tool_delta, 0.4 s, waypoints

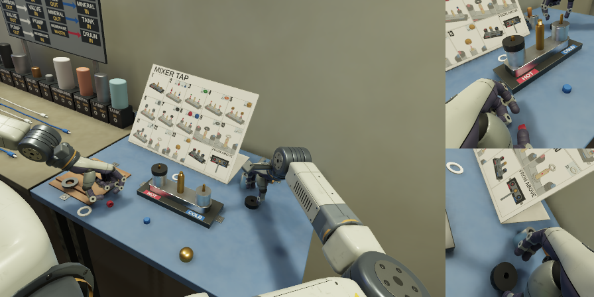R 166 526 598, 0 100 0, -25 0 97, 55, tips 15 12 124, 24 81 125, 6 81 125, -10 40 66, -21 39 59. L -258 544 538, 33 88 -33, -71 0 -71, 14, tips 18 -26 107, 18 -67 108, 6 -43 74, -10 -40 66, -22 -39 60. Base. Camera 576, 7 53 84, 99 -12 0

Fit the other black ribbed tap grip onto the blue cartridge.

R500500516500500500499t500499500i500500500m500500500r500500500l500500499 L492500514500500500501t500500500i500500500m500500500r500500500l500500500 B500500500
